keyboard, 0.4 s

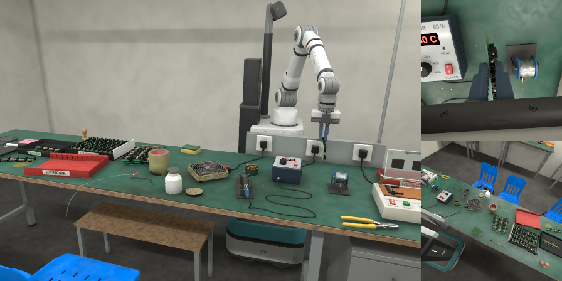R 483 374 1239, 0 100 -1, 96 0 -29, 8. Base. Camera 569, 0 30 95, 100 0 0

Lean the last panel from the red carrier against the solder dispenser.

> d5 f64 s10 x8
